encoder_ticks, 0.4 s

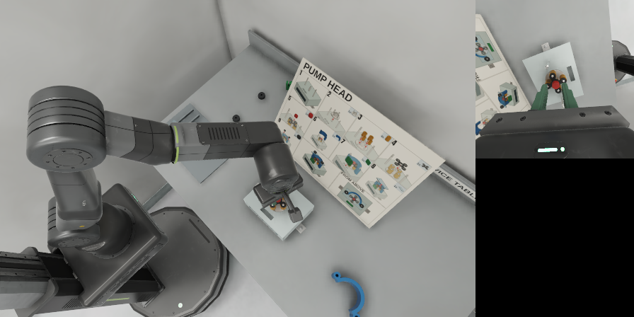R joints 30 40 79 0 61 75, 487 -319 139, 0 0 -100, -97 26 0, 28. Torso joints 487. Camera 347 -483 941, 16 37 -91, 72 -68 -15
2386,2501,2948,2048,2743,2903,28,487

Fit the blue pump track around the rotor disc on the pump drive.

2476,2570,2822,2049,2800,2844,28,487
